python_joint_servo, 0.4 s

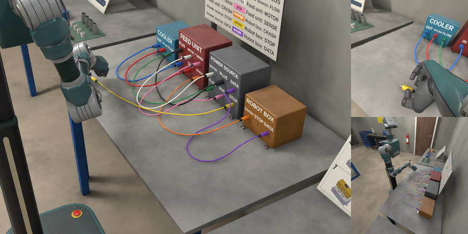R joints 13 5 -73 98 -10 -60 73, 316 247 29, -9 41 -91, 97 25 1, 13, tips 17 27 106, 17 67 108, 6 43 74, -10 40 66, -22 40 59. Torso joints 808. Base. Camera -196 -1412 989, 39 73 -57, 88 -48 0
arm.servo_j([0.230, 0.090, -1.270, 1.715, -0.180, -1.043, 1.274])
arm.gripper.move(0.013)
arm.move_thumb(0.017, 0.027, 0.106)
arm.move_index(0.017, 0.067, 0.108)
arm.move_middle(0.006, 0.043, 0.074)
arm.move_ring(-0.010, 0.040, 0.066)
arm.move_little(-0.022, 0.040, 0.059)
torso.move(0.808)
base.move(0.000, 0.000, 0.000)

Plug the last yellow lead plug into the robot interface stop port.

arm.servo_j([0.229, 0.099, -1.278, 1.637, -0.170, -0.958, 1.294])
